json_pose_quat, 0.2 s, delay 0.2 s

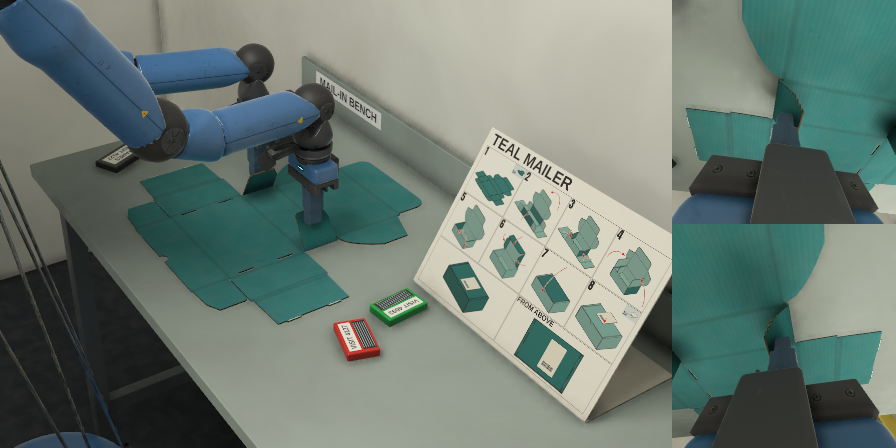R 578 -76 61, 0 -1 -100, 12 -99 0, 0. L 554 126 61, 0 0 -100, 12 -99 0, 0. Base. Camera -95 -1494 1055, 38 75 -54, 89 -45 1
{"right": {"position": [0.578, -0.076, 0.061], "rotation": [0.003, 0.998, 0.058, -0.003], "gripper": 0.000}, "left": {"position": [0.554, 0.126, 0.061], "rotation": [0.001, -0.998, -0.058, 0.001], "gripper": 0.000}, "base": [0.000, 0.000, 0.000]}

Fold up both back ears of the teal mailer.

{"right": {"position": [0.574, -0.046, 0.026], "rotation": [0.000, 0.998, 0.058, -0.001]}, "left": {"position": [0.557, 0.097, 0.026], "rotation": [-0.001, -0.998, -0.058, 0.000]}}
